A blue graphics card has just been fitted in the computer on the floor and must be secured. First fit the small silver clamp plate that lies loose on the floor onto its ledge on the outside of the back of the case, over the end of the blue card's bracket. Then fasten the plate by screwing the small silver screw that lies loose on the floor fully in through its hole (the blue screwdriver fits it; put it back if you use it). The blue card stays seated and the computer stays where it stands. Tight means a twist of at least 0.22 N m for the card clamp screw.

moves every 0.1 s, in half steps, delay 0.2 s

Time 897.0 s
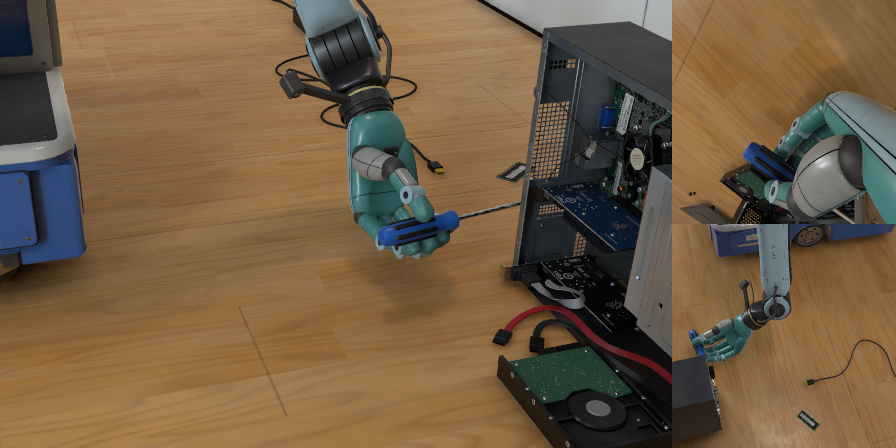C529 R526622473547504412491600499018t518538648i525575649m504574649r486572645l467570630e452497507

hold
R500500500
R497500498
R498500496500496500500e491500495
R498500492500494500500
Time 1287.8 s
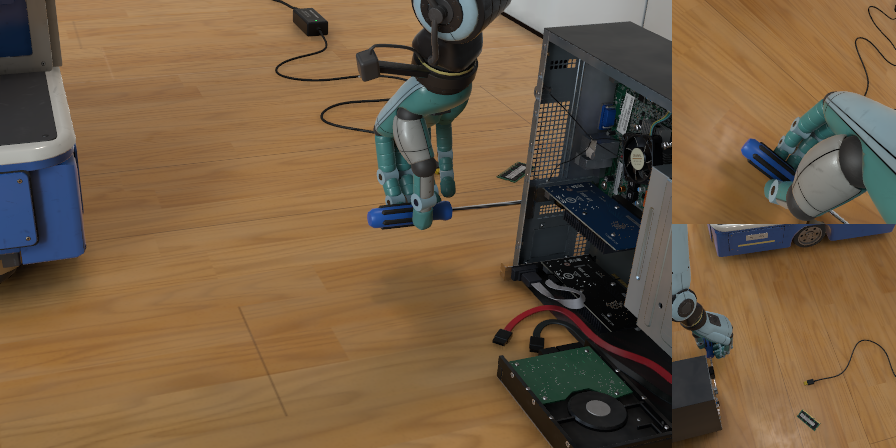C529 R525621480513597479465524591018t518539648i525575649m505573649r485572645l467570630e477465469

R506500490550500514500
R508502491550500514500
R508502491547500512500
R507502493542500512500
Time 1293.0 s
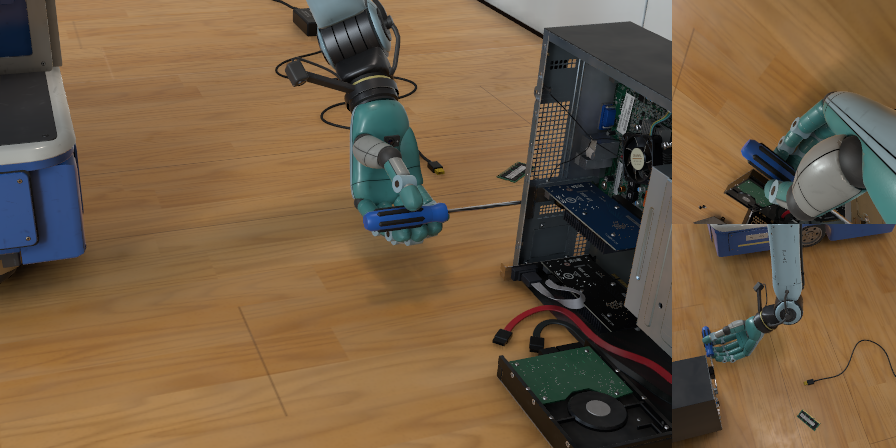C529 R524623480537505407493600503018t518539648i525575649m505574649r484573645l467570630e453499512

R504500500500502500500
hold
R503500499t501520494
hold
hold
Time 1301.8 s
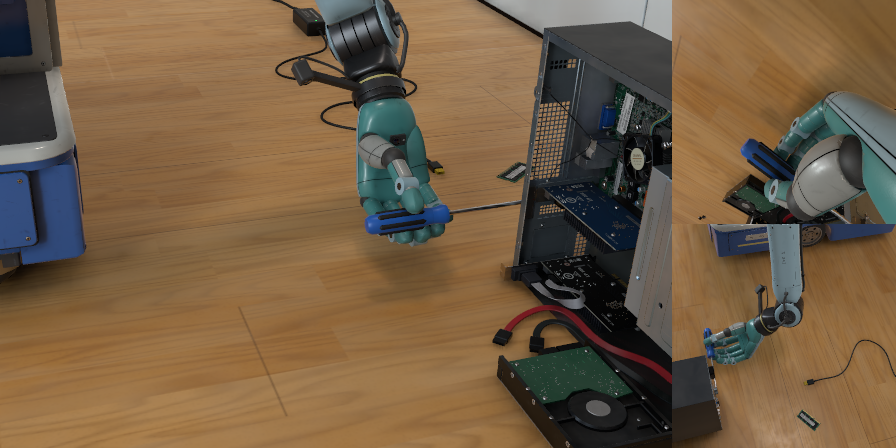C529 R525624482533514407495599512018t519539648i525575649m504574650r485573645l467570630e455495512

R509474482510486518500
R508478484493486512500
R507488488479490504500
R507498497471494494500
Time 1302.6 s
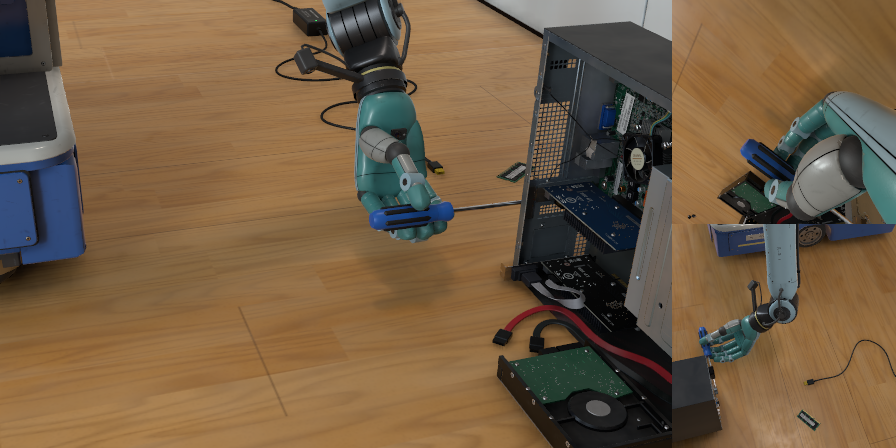C529 R525621479538509408489599505018t519539648i525575649m504574650r485573645l467570630e456495511

hold
hold
hold
hold
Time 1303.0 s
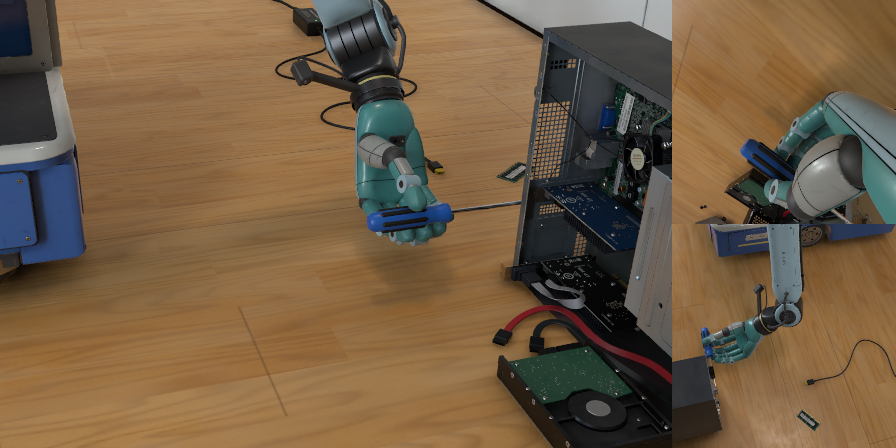C529 R525622480536506407493600503018t519539648i525575649m504574650r485573645l467570630e454499512

R505496496500494500500
R506496490502490501500
R506494490511490505500
R507492493522492506500
R505490496531496510500
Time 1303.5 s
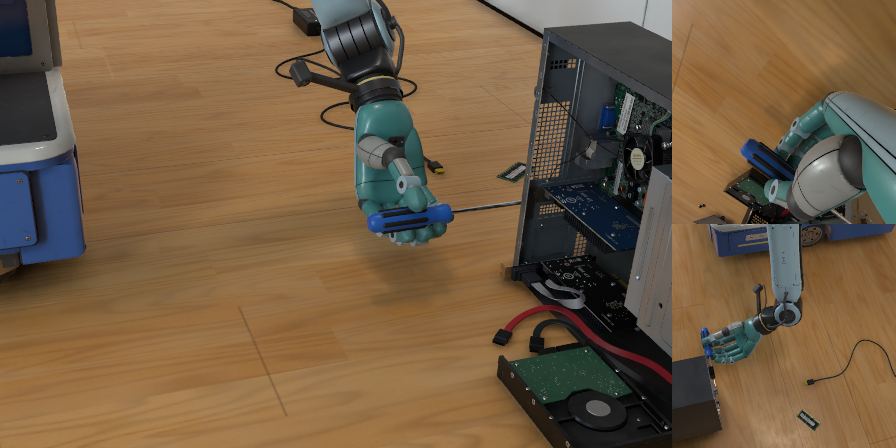C529 R525622479538506408493600503018t519539648i525575649m504574650r485573645l467570630e454497511

R504488500533500511500
R502492513526512507500
R499496525515522502500
R498502527497522498500
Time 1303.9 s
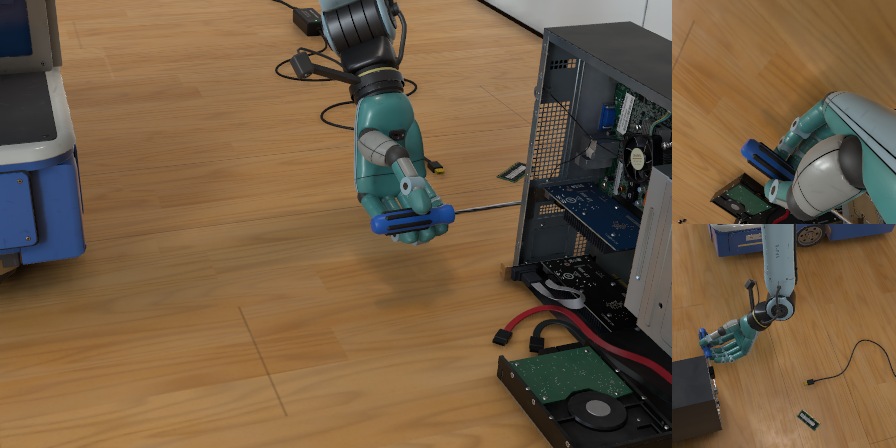C529 R526622479540521411488598517018t518539648i525575649m504574650r485573645l467570630e459486509

R499504521483514494500
R500508512470506491500
R502506504466500491500
R503504488474490493500
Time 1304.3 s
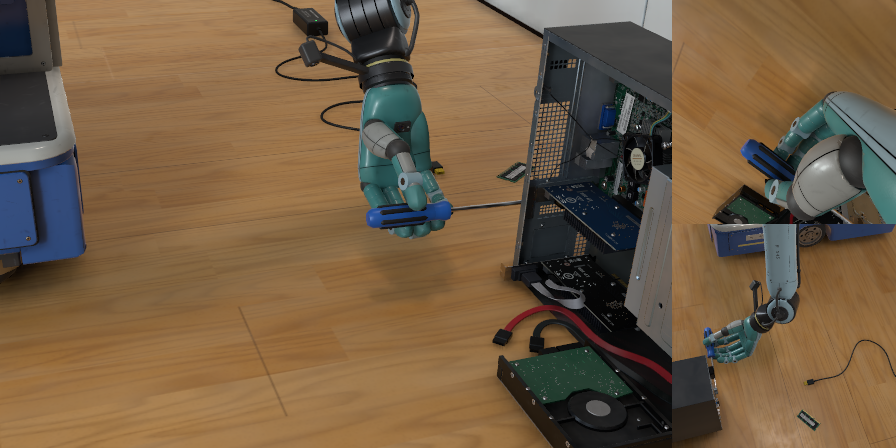C529 R525622482531521408490598519018t518539648i525575649m504574650r485574645l467570630e459489511

R506498475485480498500
R506494475503478502500
R503492483519484507500
R502490492529492511500
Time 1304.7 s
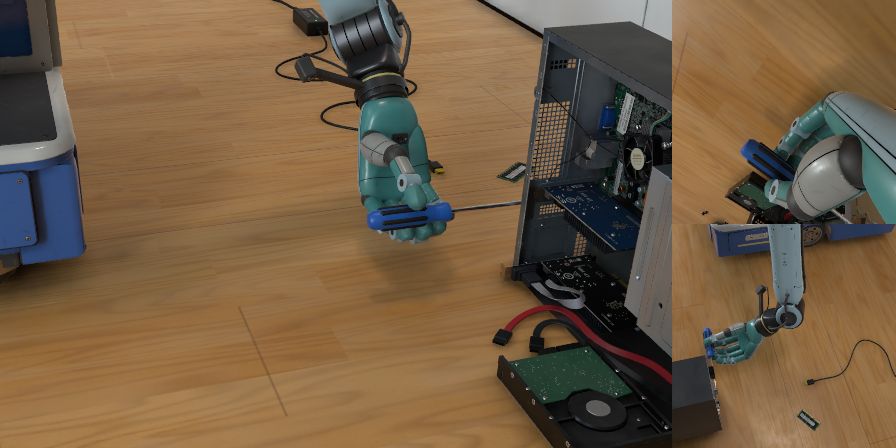C529 R525622481534507406493600505018t518539648i525575649m504574650r485573645l467570630e454499512

R501488498532500513500
R500486507524508515500
R501482514512514515500
R501488514495512509500
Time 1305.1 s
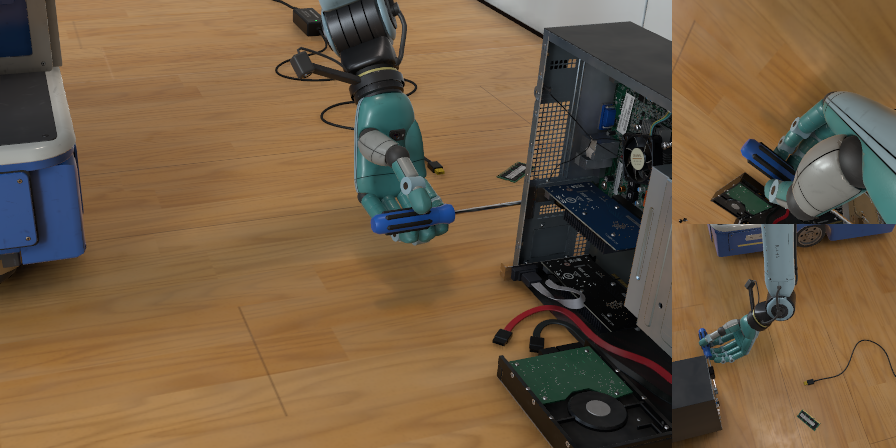C529 R526622479540520411487598517018t518539648i525575649m504574650r485574645l467570630e460485509

R500496512479508499500
R500504507469502493500
R500508504467500489500
R501512503475498487500
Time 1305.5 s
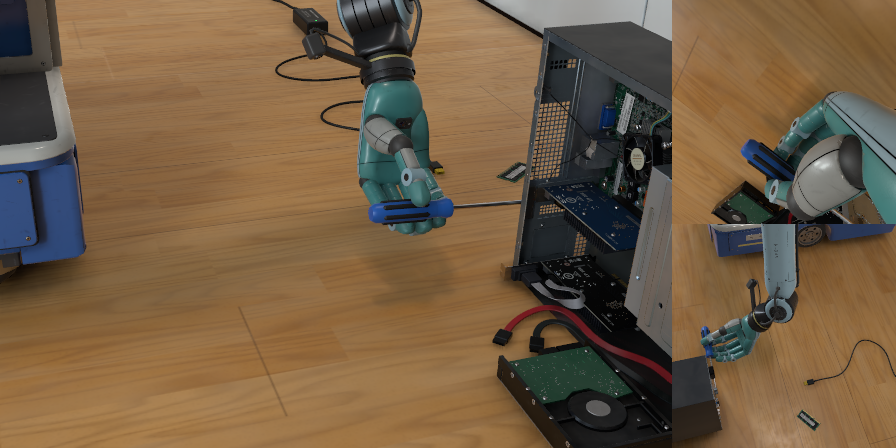C529 R525620481534522409484597517018t518539648i525575649m504574650r485574645l467570630e461486511

R499516502488498485500
R500514500496498488500
hold
hold
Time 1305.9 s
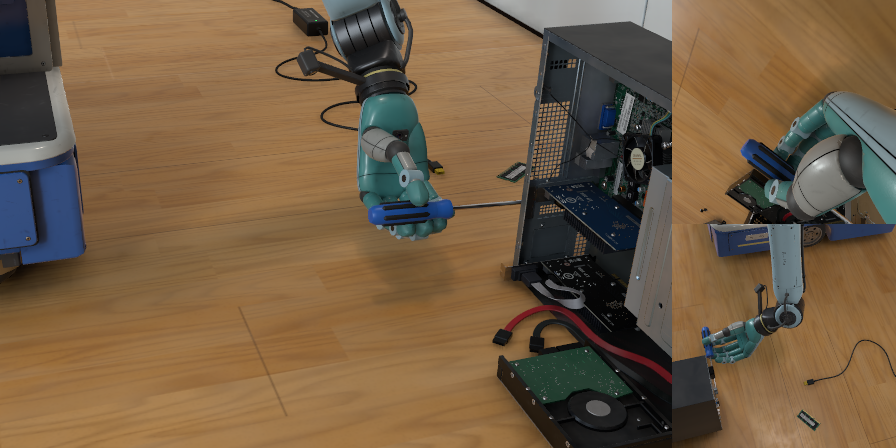C529 R525622481535506407491600503018t518539648i525575649m504574650r485574645l467570630e455499512

hold
Rt498518494i500488496m501492496
hold
R502498501503500499500
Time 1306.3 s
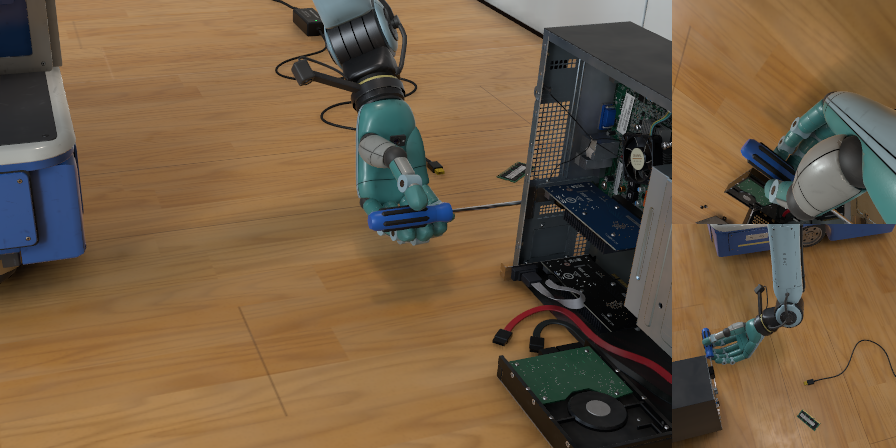C529 R525622481536505407493600503018t518539648i525575649m504574650r485574645l467570630e454499512

R502496501514500504500
R501492498526500507500
R501490498538500511500
R502488497543500515500
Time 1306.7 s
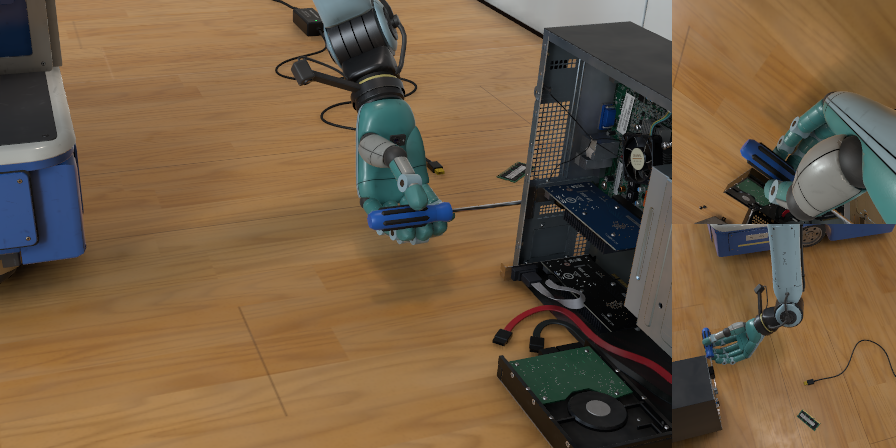C529 R525622481536507407493600505018t518539648i526574649m505573649r485573645l467570630e454498512

R502488497545500514500
R502488497545500514500
R503488495545502514500
R501488494547502515500
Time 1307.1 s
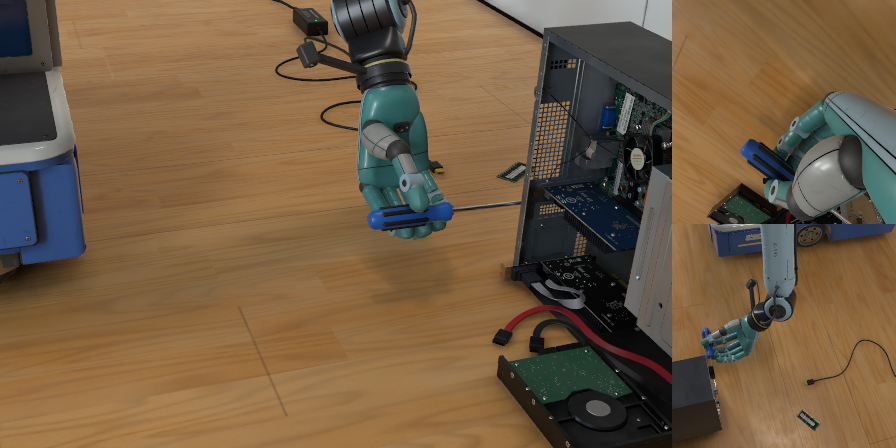C529 R525622481535530411486595527018t519539648i526574649m505573649r485573645l467570630e463480508

R501488494547502515500
R501490494547502515500
R501490494545500514500
R502492492545500514500
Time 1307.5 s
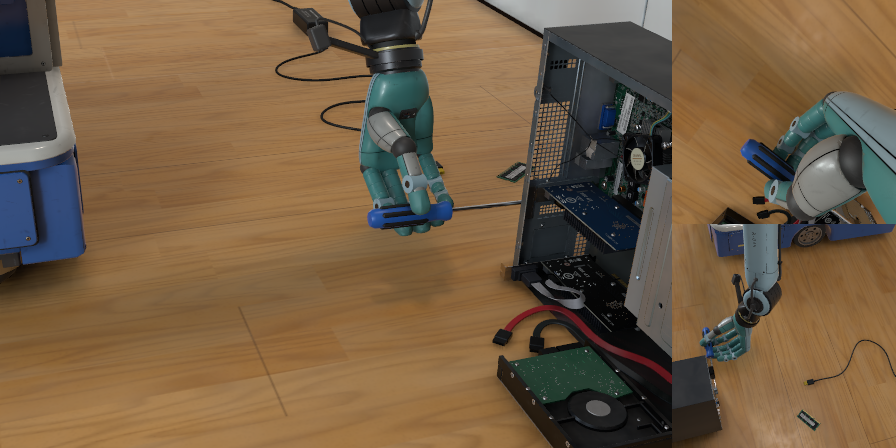C529 R525622481532553421479585549018t518539648i526574649m505573649r485573645l467570630e470467500

R504490490545500514500
R504492490544502513500
R504494490533500511500
R503496495520500505500
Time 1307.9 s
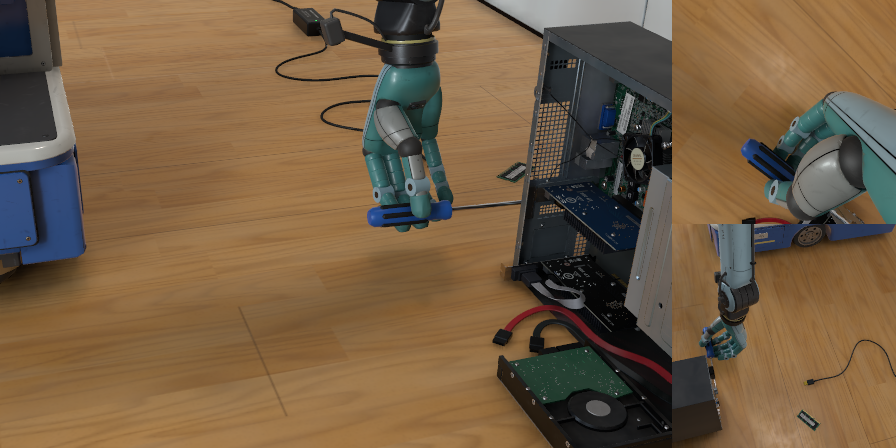C529 R525621481527572436473570567018t518538648i526574649m505573649r485573645l467570630e477460491

R502498497
hold
hold
hold
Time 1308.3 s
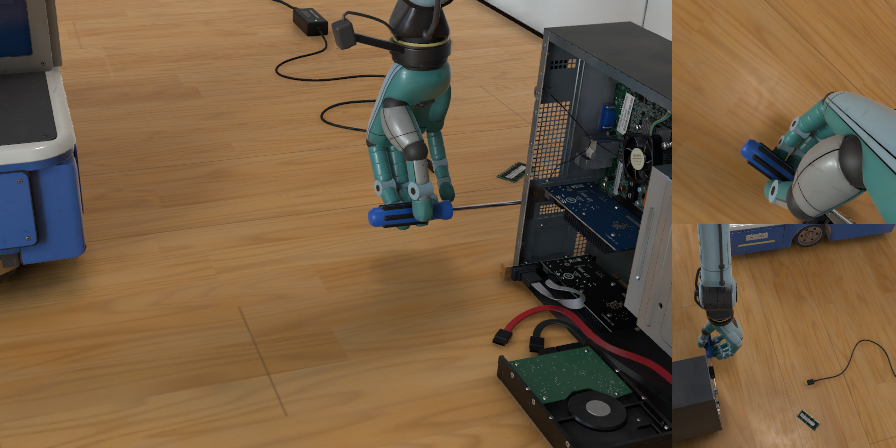C529 R526621480524579444471561574018t518538648i526574649m505573649r485573645l467570630e479458487

R499498497513500506500t499519494i499489497
R501496494527500510500
R502494492539500512500
R502496492545500514500
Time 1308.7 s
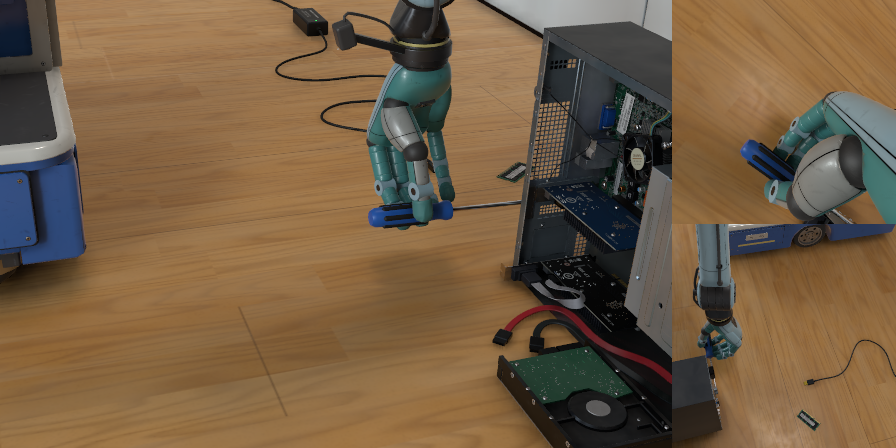C529 R526621480523581446471558576018t518539648i526574649m505573649r485573645l467570630e479458485

R502496492548500513500
R504498490548500513500
R504500490548500513500
R504500490548500513500
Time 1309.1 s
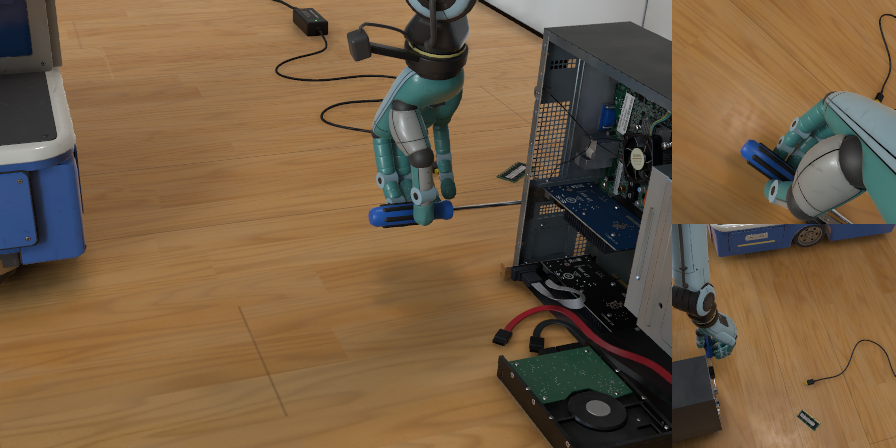C529 R526621480517592466467538586018t518538648i526574649m505573649r485573645l467570630e479461474

R504502490548500513500
R504502490548500513500
R504502490548498513500
R502502492548498513500
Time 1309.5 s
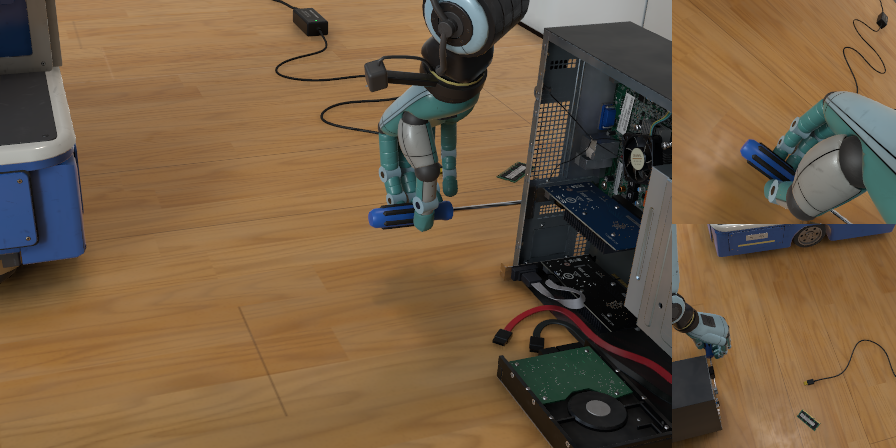C529 R526621479510599489465513593018t519538648i526574649m505573649r485573645l467570630e476470463

R504504493545498511500
R504504493542500512500
R500504496534500509500
R500500496e452592489
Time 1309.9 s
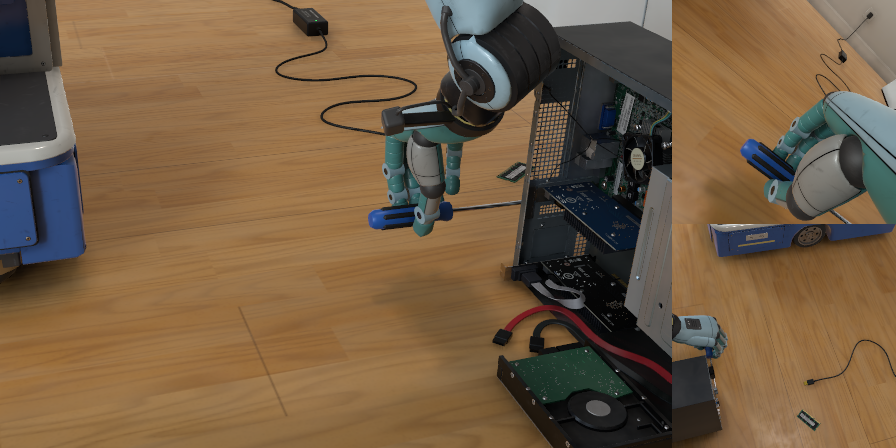C529 R526622479502599514465488593018t519538648i526575649m505573649r485573644l467570630e470487456

hold
hold
hold
hold
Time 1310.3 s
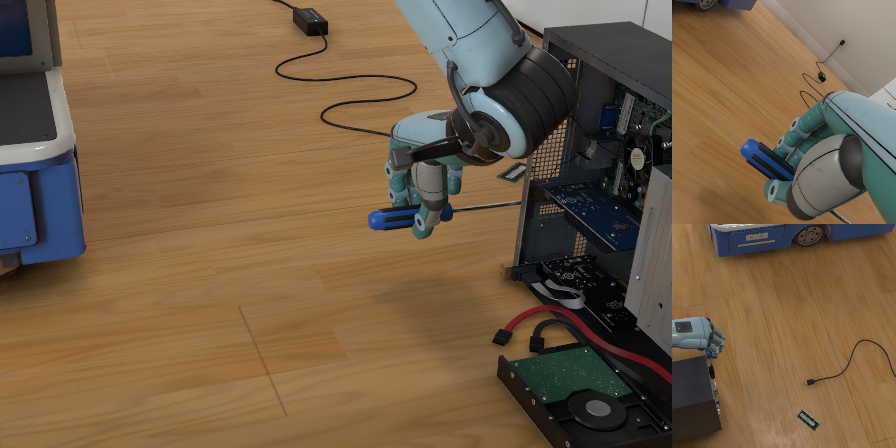C529 R526622479499597526465476591018t519538648i526575649m505573649r485573644l467570630e464499455

hold
R500498500494500499500
R498496499489500498500
R496492500483500497500
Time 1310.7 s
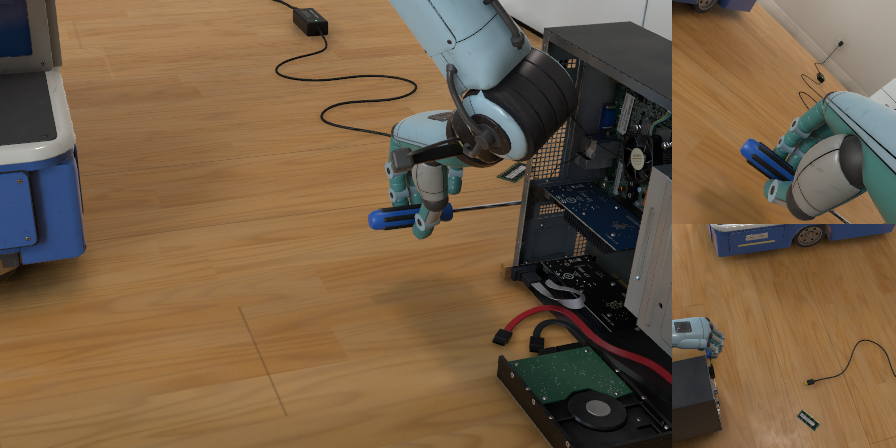C529 R526622479499597526465476591018t519538648i526574649m505573649r485573644l467570630e464498455

R492490498483502497500
R489492498484500495500
R488494497488500497500
R488496500489500498500
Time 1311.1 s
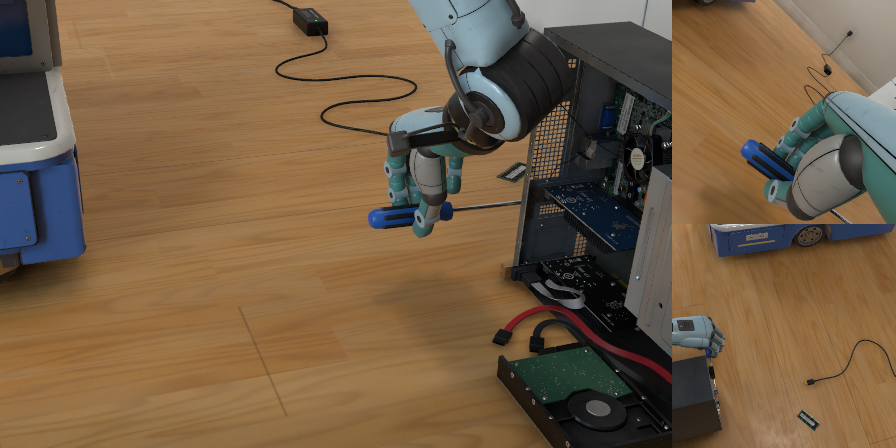C529 R525621479501598517466484593018t519538648i526574649m505573649r485573645l467570630e469487456

R492498502488500497500
R496498507478500494500
R496500510467500489500
R496498510459500486500m500493497r500498499
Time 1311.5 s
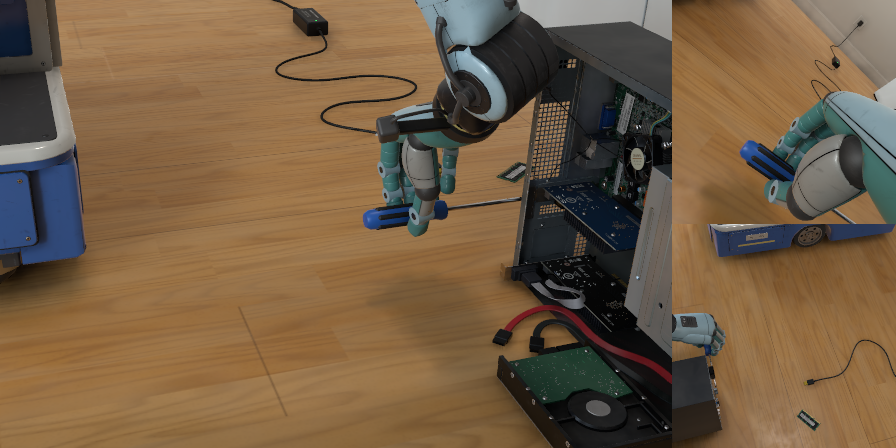C529 R524621478503599511466491593018t518538648i526574649m505573649r485573645l467570630e471480457

R496498510453500485500
R494498510452500487500
R495498511450500486500
R495498511450500486500
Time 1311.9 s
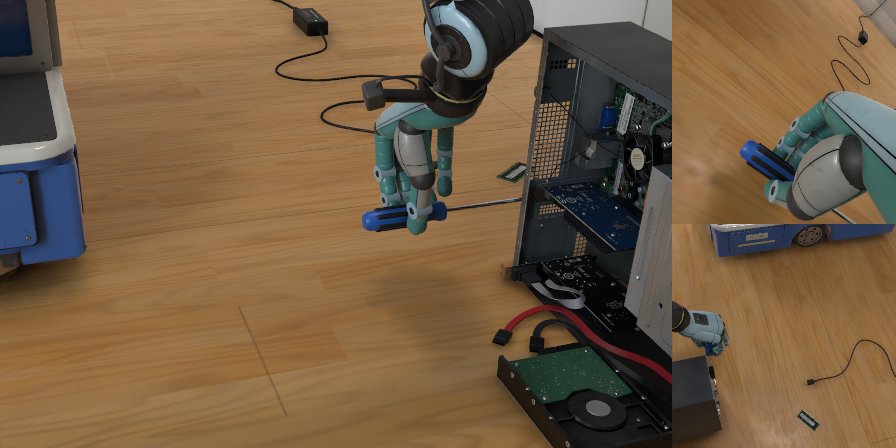C529 R524621479510599488466515593018t518538648i526574649m505573649r485573644l467570630e475468465

R495500511451500484500
R498500511451498484500
R496502510453498485500
R500502512455500486500
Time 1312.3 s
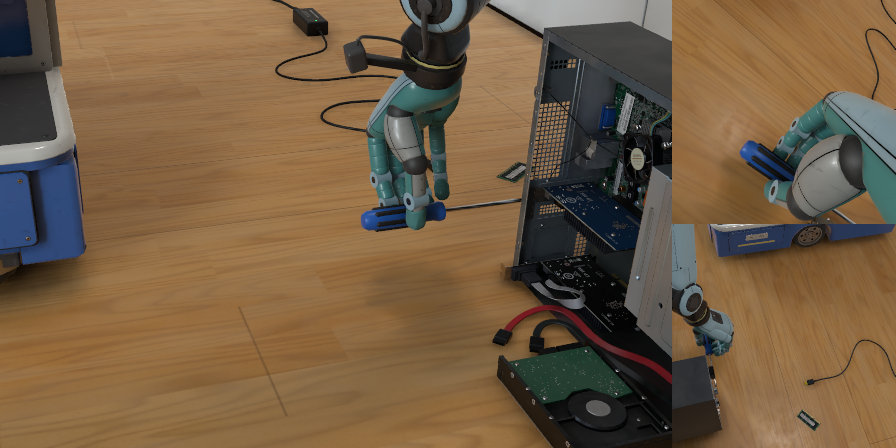C529 R523621479518591463468541585018t518538648i526574649m505573649r485573644l467570630e476460476

R500504512455500486500
R499504513456500487500t500520493i498489496r500499500e484512575
R499506513457500485500e469526573
R501504510456500484500e460536569
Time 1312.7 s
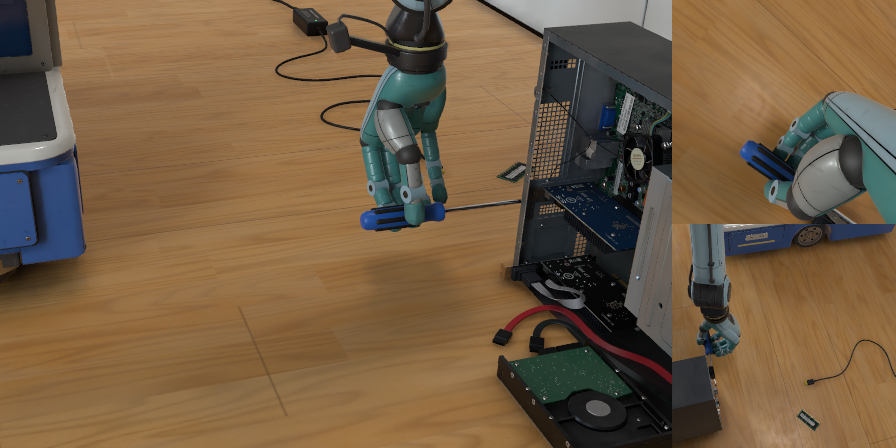C529 R523621479524578443471562573018t518538648i526574649m504573649r485573644l467570630e477459487

R499506509453500485500e455548569
R500506507451500484500e452558567
R501506506449498483500
R500508504449498483500
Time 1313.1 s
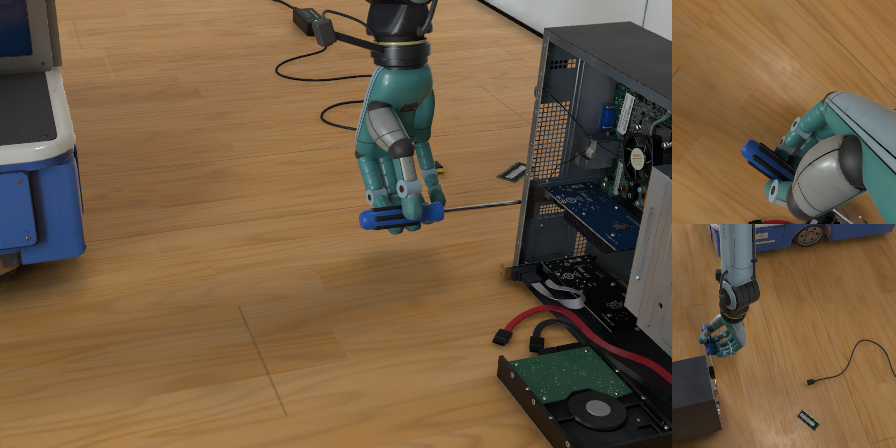C529 R523622480529561427476579557018t518539648i525575649m504574649r485573644l467570630e471465497

R501508503449498483500
R502508504449500483500
R502510504448500482500
R502510504448500482500
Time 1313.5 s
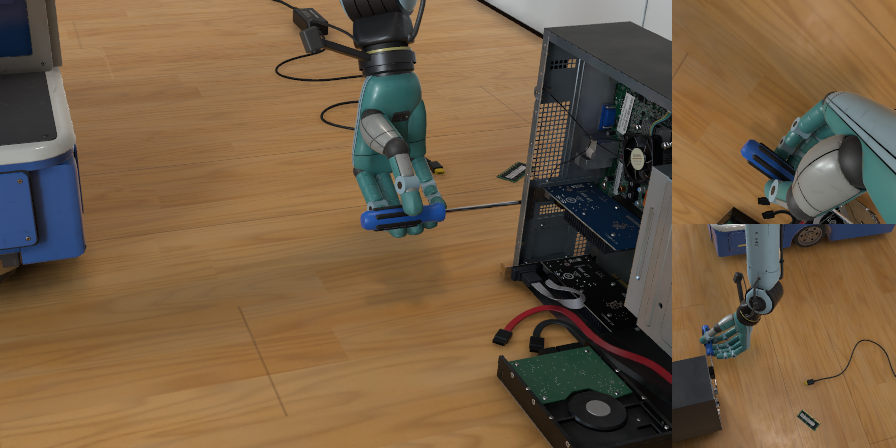C529 R523622480533538414483592535018t518539648i525575649m504574649r484573644l467570630e463477506

R502510504449500483500
R501506503457498485500
R499504502471498489500
hold
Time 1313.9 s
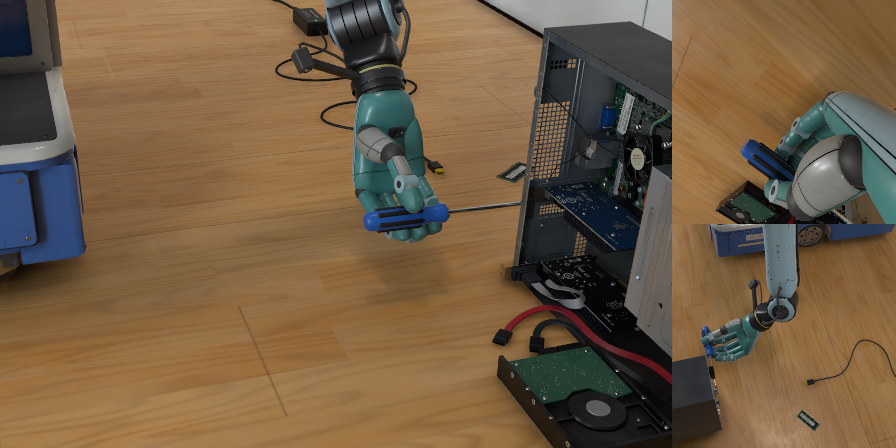C529 R524623480535513407491599510018t518539648i525575649m504574649r484573644l467570630e456494511

hold
hold
hold
hold
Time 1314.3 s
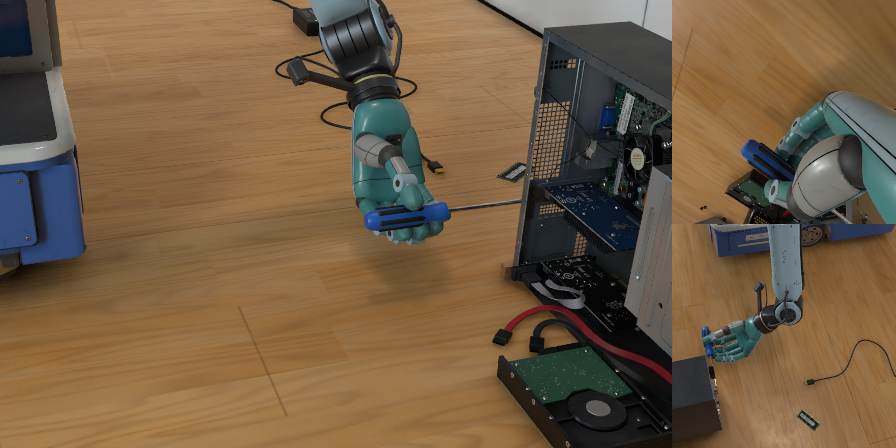C529 R524622480536506407494600504018t518539648i525575649m504574649r484573644l467570630e453498512

R500500500
R503502499501502498500
hold
hold
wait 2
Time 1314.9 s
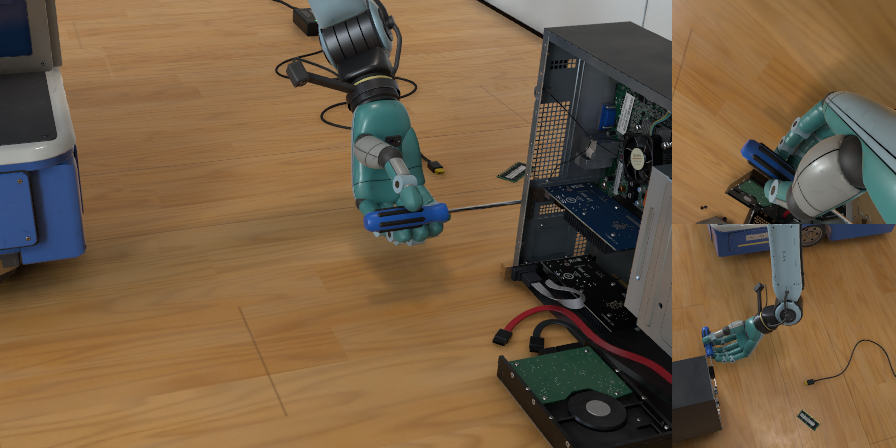C529 R524623480536506407494600504018t518539648i525575649m504574649r484573644l467570630e453499512

R503500499
R504500500
hold
R502500501
hold
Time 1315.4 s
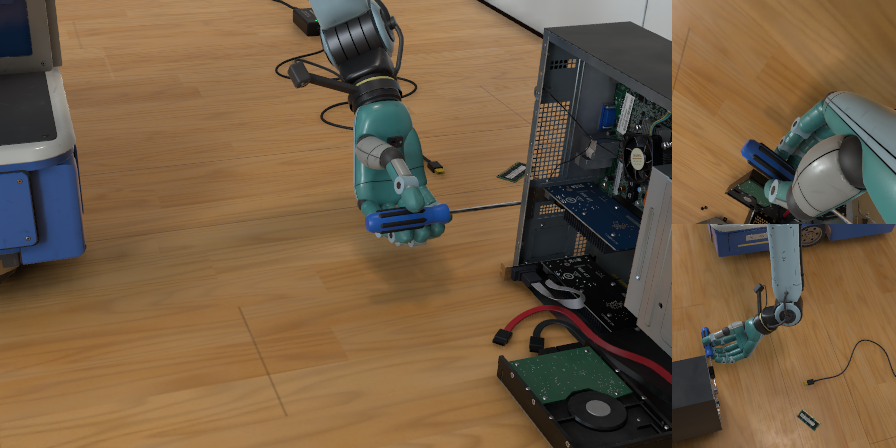C529 R525623480535506407495600504018t518539648i525575649m504574649r484573644l467570630e453500512

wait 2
R502500501
R503500502
R506500501
hold
R506498501
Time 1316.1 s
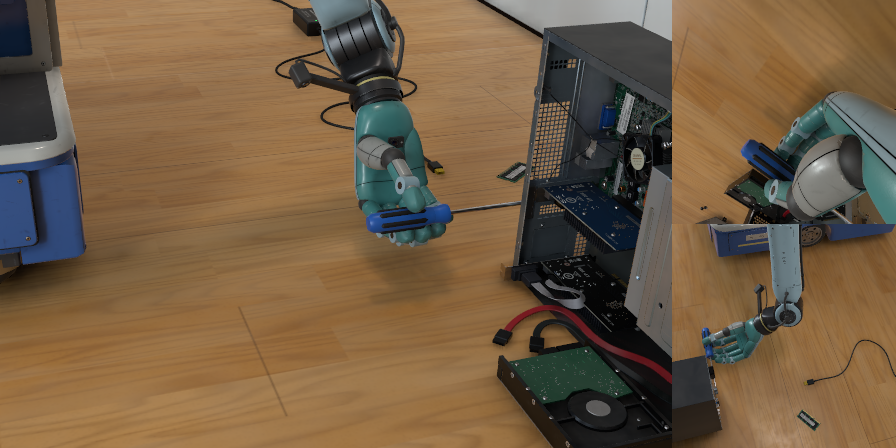C529 R525623480535506407495600504018t519539648i525575649m504574649r485573644l467570630e453500512

Rt498519494i500488496m501493498r500498500
hold
hold
R505498496499494497500
R505500489502490497500
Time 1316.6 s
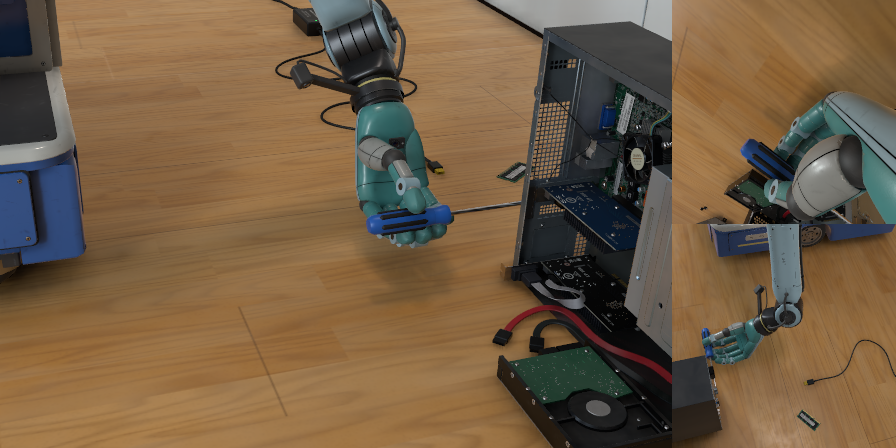C529 R525623480535506407494600504018t519539648i526575649m505573649r484573645l467570630e453500512

R505498489512490500500
R504496493523492505500
R505490496531496510500r500497499
R504488500533500511500
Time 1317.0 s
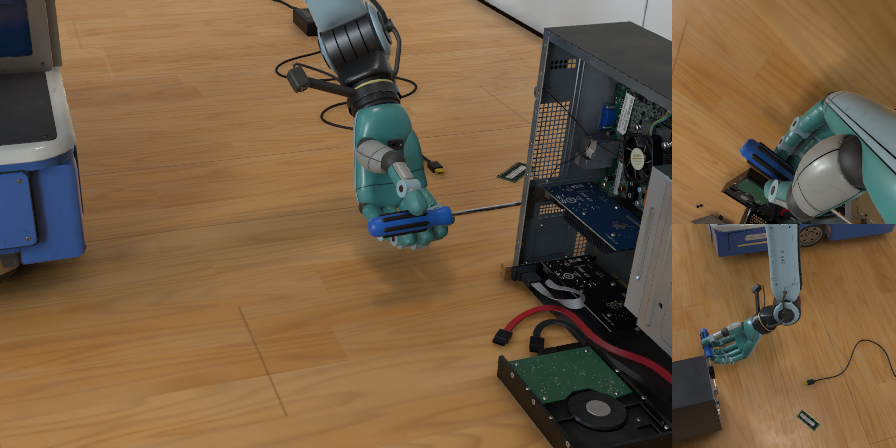C529 R525624479539508408495600506018t519539648i526575649m505573650r484573645l467570630e454496511

R503484511525510513500
R501484524512520512500
R501488524494520506500
R503496518479514499500
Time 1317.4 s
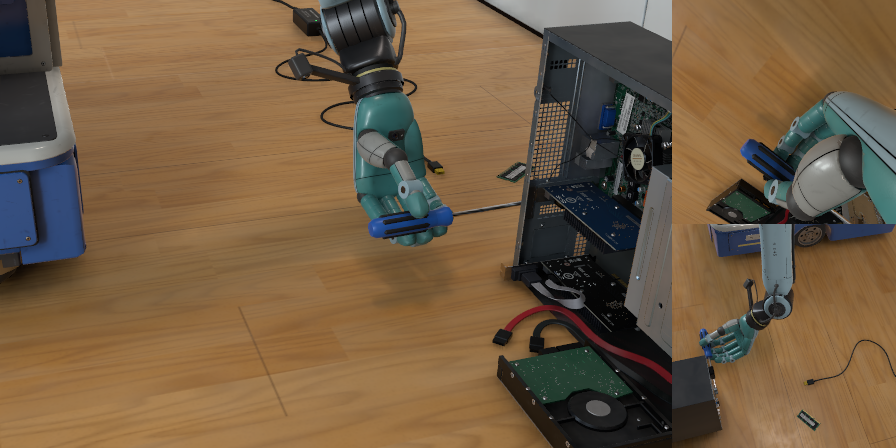C529 R525623480538523410489597521018t519539648i526575649m505573650r484573645l467570630e459486509

R503502511471506494500
R504506505466500491500
R504508490475490487500
R506510478487480487500
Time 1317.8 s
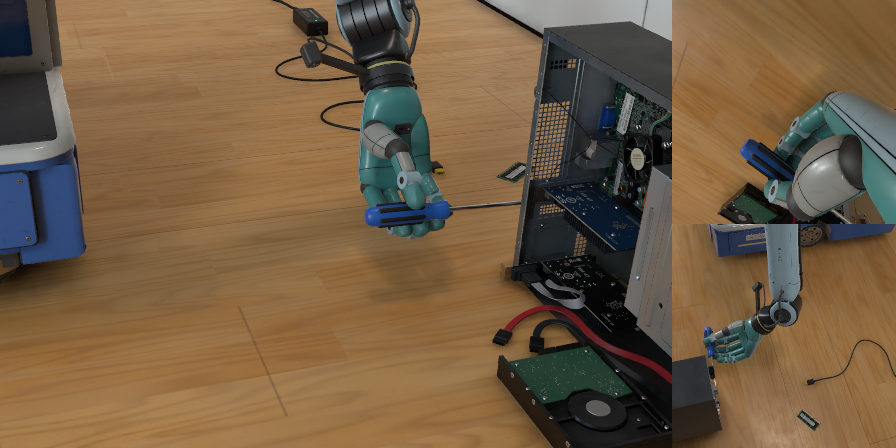C529 R525622482531515406490599513018t519538648i526575649m505573649r484573645l467570630e456496512

R506504478507480493500
R505500484521486501500
R504492493531492507500
R503488499533498511500
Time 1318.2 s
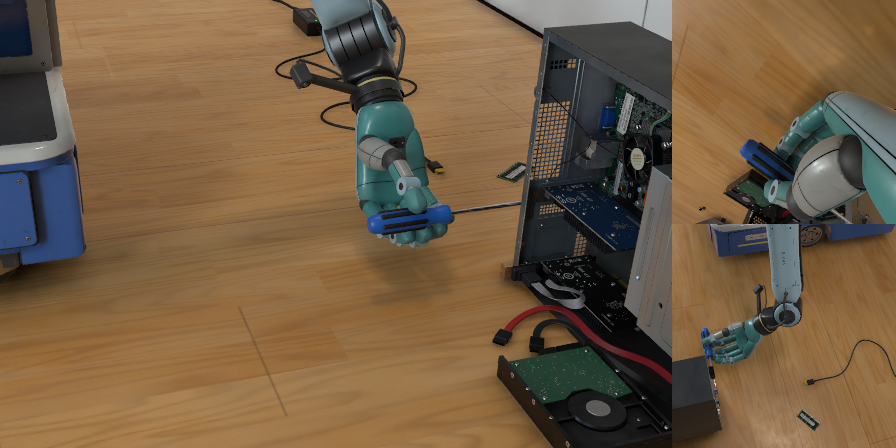C529 R525623479538508408495600506018t519538648i526574649m505573649r484573645l467570630e454496511

R500486512525510513500
R500484523512520512500
R500490523494520506500
R499498516479514499500
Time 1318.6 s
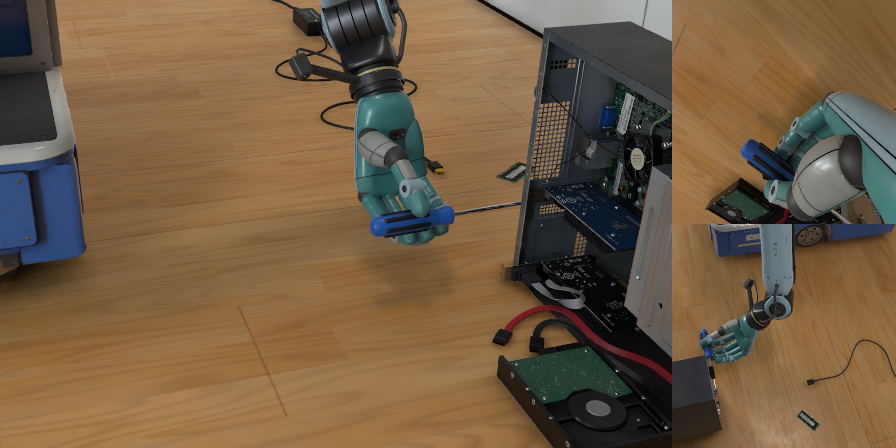C529 R525623480538523410489597521018t519538648i526574649m505573650r484573645l467570630e460486509

R501504510470506496500
R501506503468500492500
R502510489474490489500
R505510477487480487500
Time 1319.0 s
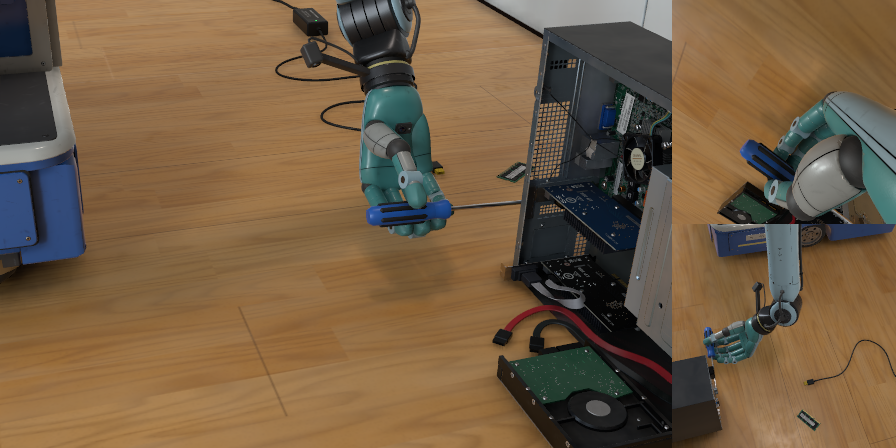C529 R525622482531515406490599512018t519538648i526574649m505573649r484573645l467570630e456496512

R504508479505480491500e496476483
R502500485521486501500e516438482
R501494494531494507500
R501490498533498511500
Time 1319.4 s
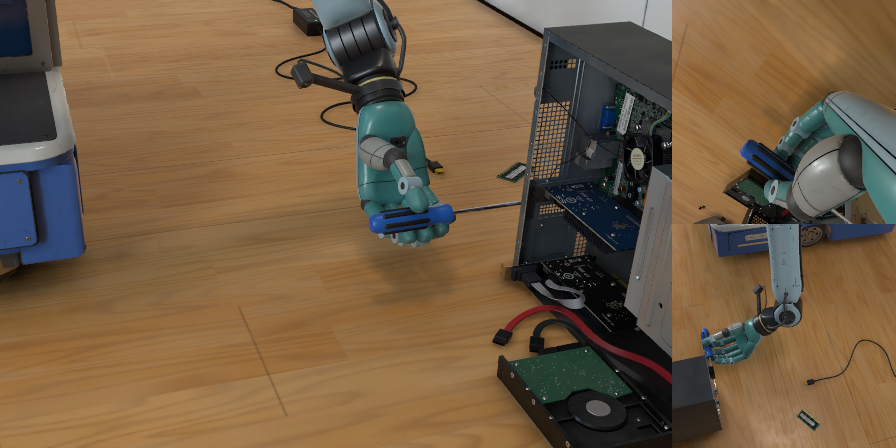C529 R526623480539507408495600506018t519538648i526574649m505573650r484573645l467570630e454496511

R500496507529506506500
R499502516517514499500
R499508516499516494500
R499510513482512491500i499490497r501497499
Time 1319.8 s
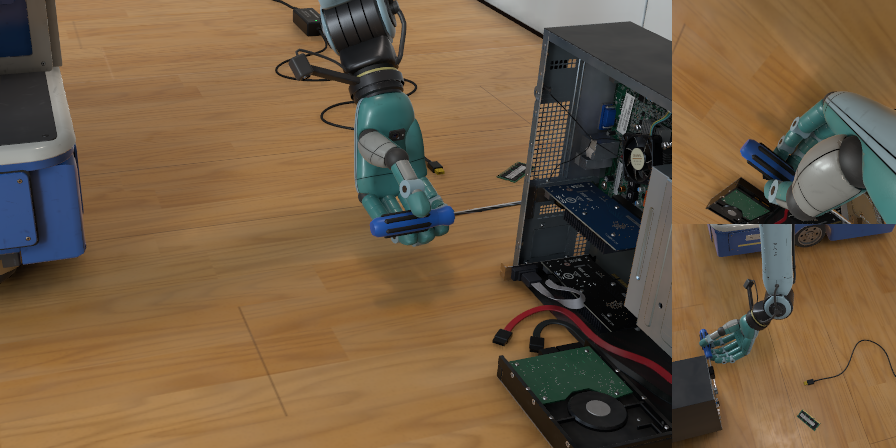C529 R526623480539523411491597521018t519538648i526574649m505573650r484573645l467570630e458486509

R500510507471506489500
R500506504467502489500
R500498500473498498500
R499490497481496505500
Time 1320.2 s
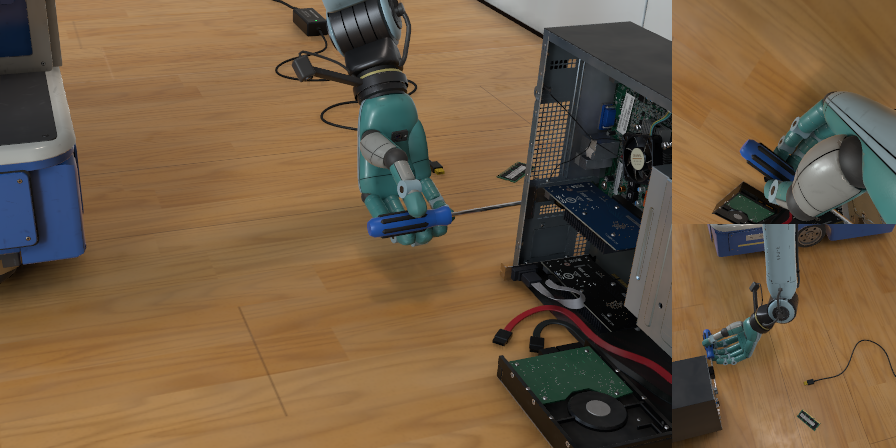C529 R525624481534514407496599514018t519538648i525575649m505573650r485573645l467570630e454497511

R499488497
hold
hold
R500498500
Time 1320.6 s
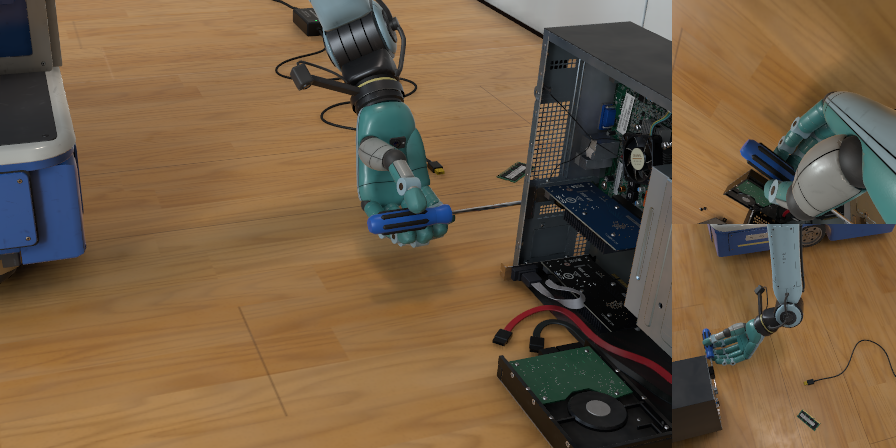C529 R525623481535505407495600504018t519538648i525575649m505573650r485573645l467570630e453500512

hold
hold
R503498499
hold
R504498500
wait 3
R503496502514500504500
